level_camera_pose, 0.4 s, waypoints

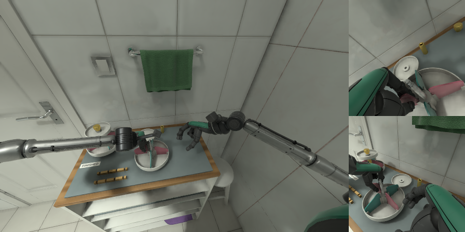R 46 389 333, -51 82 -26, -47 -1 88, 51, tips 15 14 124, 24 80 126, 6 80 126, -10 40 66, -21 39 59. L -141 466 358, 10 99 4, 20 2 -98, 0, tips 15 -38 124, 23 -51 126, 6 -53 124, -11 -42 57, -22 -41 52. Base. Camera 554, 1 60 80, 100 -1 0
R512597333449582474453499588051t500500500i500500500m500500500r500500500l500500500 L465617340510599504520502402000t500500500i500500500m500500500r500500500l500500500 B500500500

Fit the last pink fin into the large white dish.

Ri500499500 L465618340509600504520502402000t500491497i500499500m500503498l501501501
